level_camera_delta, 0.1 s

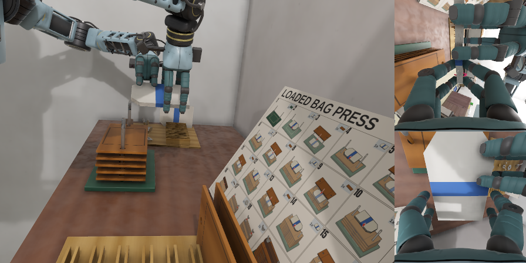R -50 113 722, -7 93 37, -17 -37 91, 107, tips 19 -62 131, 19 62 131, -19 61 131, -19 -62 131. L -120 103 747, 16 43 -89, 7 -90 -43, 4, tips 19 9 130, 19 -11 131, -19 -10 131, -19 10 131. Base. Camera 333, 3 27 96, 100 -10 0

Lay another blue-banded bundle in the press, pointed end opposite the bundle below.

R500500500500500500499t500503500i500497500m500497500r500503500 L500500500500500500496t500472482i500544464m500541466r500459466 B500500500
